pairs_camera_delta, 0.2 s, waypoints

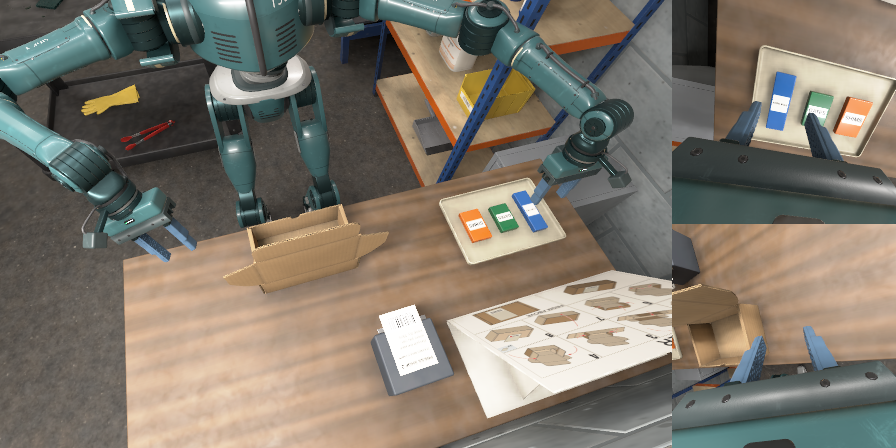R -303 47 672, 40 64 66, -91 38 18, 50. L 484 -66 799, 2 57 82, -96 24 -14, 58. Base. Camera 1623, 2 -45 -89

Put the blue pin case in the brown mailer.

R: position x=+1 y=+0 z=+0 rotation rx=+0.0 ry=-0.1 rz=+0.1 | L: position x=+1 y=+16 z=+45 rotation rx=+0.0 ry=-0.1 rz=+0.0 | base forward=+0 left=+0 turn_left=+0.0
